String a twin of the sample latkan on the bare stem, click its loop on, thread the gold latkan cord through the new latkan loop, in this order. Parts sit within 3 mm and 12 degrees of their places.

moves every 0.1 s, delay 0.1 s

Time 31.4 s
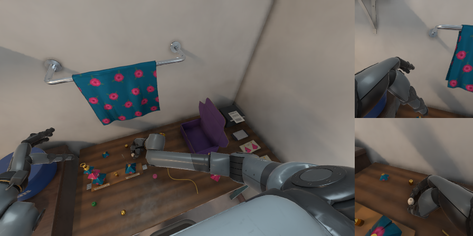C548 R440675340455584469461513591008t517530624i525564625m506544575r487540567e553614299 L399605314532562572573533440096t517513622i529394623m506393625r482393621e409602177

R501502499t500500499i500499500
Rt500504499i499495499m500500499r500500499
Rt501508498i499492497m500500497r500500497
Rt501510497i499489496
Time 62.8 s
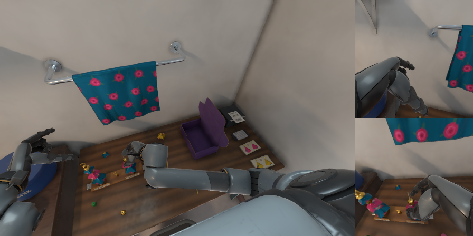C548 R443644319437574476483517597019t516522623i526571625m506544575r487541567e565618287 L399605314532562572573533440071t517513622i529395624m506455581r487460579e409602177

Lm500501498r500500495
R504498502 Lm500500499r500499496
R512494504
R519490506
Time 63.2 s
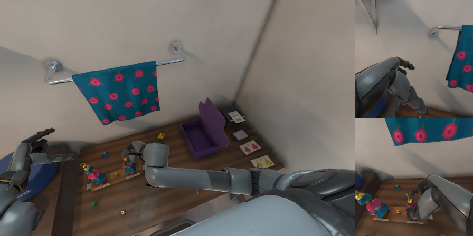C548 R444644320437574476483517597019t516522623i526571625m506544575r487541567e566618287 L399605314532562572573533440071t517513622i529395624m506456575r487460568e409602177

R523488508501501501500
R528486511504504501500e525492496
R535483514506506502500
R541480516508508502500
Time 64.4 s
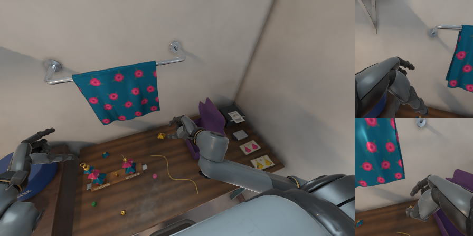C548 R494619341429568518513487598019t516522623i526571625m506544575r487541567e602602268 L399605314532562572573533440071t517513622i529395624m506456575r487459567e409602177

R544479518509509503500
R543479518509510503500e509490468
R543479518509510503500e504494469
R544480518509509503500e500497470
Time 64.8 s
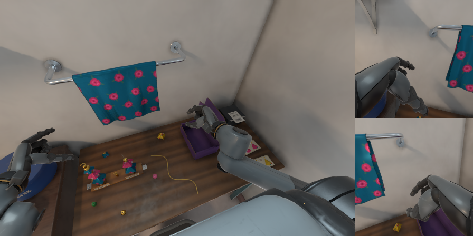C548 R513609349430562536527476593019t517522623i526571625m506544575r487541567e609596255 L399605314532562572573533440071t517513622i529395624m506456575r487459567e409602177

R544480518509510503500e497501472
R544480519509510503500e493505475
R544479519509510503500e490508478
R543480518509509503500e489509482
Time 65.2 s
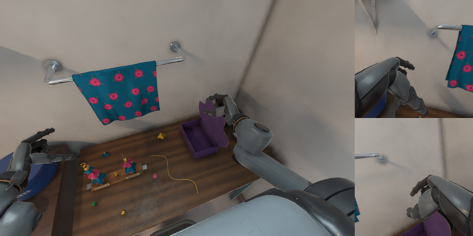C548 R532600358434553553540465585019t516522623i526571625m506544575r487541567e609595244 L399605314532562572573533440071t517513622i529395624m506456575r487459567e409602177

R541481517509509503500e488511487
R534483515508508502500
R525488511506506501500
R514493506503503501500
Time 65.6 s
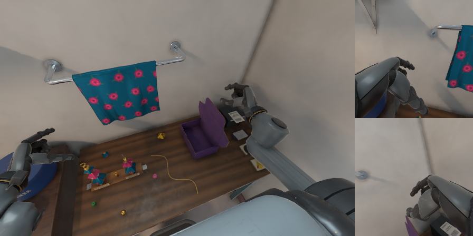C548 R548592365439544566551457575019t517522623i526571625m506544575r487541567e605598238 L399605314532562572573533440071t517513622i529395624m506456575r487459567e409602177

R506497502501502501500
hold
R499500500
hold
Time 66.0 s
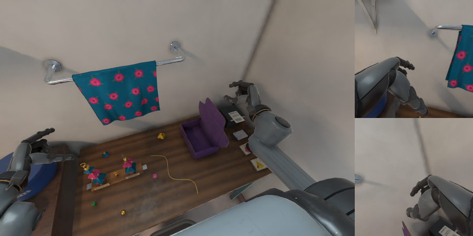C548 R551591367441542568553457573019t517522623i526571625m506544575r487541567e603600237 L399605314532562572573533440071t517513622i529395624m506456575r487459567e409602177

L497504502499500501500
L493511505497500502500
L488521509493501502500
L483531512490501503500
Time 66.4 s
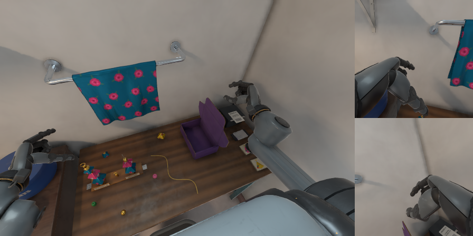C548 R551591367441542569553457573019t517522623i526571625m506544575r487541567e603600237 L397608316531565570572532439071t517513622i529395624m506456575r487459567e408602178

L480537515489502505500
L479540517487504505500
L482542518486506504500
L485542519485507504500
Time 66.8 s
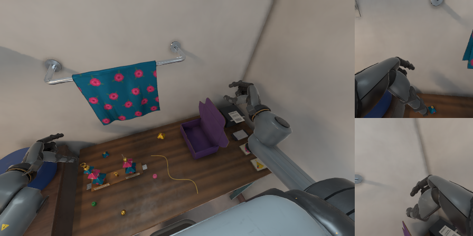C548 R551591367441542569553457573019t517522623i526571625m506544575r487541567e603600237 L389625322529578555567524430071t517513622i529395623m506456575r487459567e398599187

L488543521484510504500e467478539
L492543522484514503500
L497541524484519502500
L503536525484523501500
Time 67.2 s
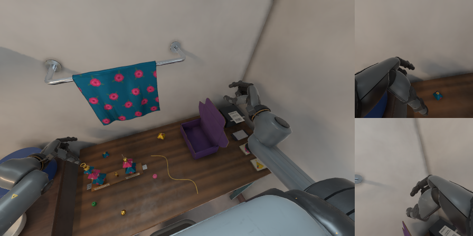C548 R551591367441542569553457573019t517522623i526571625m506544575r487541567e603600237 L385645331533590530552509415071t517513622i529395623m506456575r487459567e384591203

L508527525486525500500
L515518525490527499500e498492556
L518509522494526497500
L518503517496523497500
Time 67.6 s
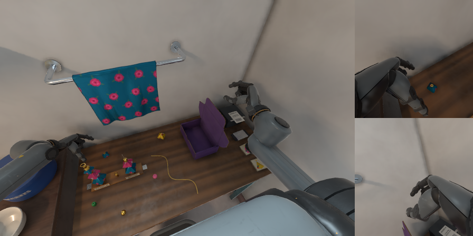C548 R551591367441542569553457573019t517522623i526571625m506544575r487541567e603600237 L390657340539592499516492402071t517513622i529395623m506456575r487459567e378582228

L513499511498515498500
L506499504500507499500
hold
hold
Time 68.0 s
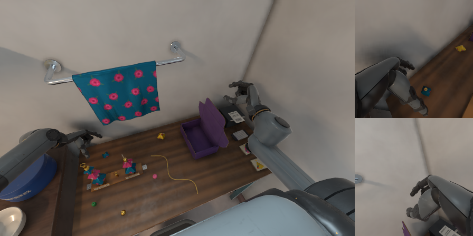C548 R551591367441542568553457573019t517522623i526571625m506544575r487541567e603600237 L394657344540591489497490401071t517513622i529395623m506456575r487459567e380584240

L500499500
Le502506500
L501500501e508517497
Le514526495
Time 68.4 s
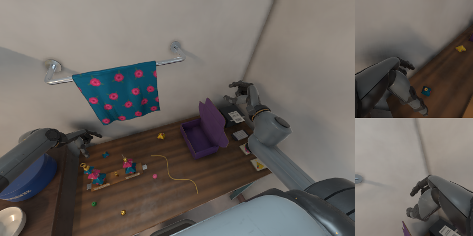C548 R551591367441542568553457573019t517522623i526571625m506544575r487541567e603600237 L394656344540591490497490401071t517513622i529395623m506456575r487459567e381585239

Le517529496
Le520529498
Le522528501
Le524526503
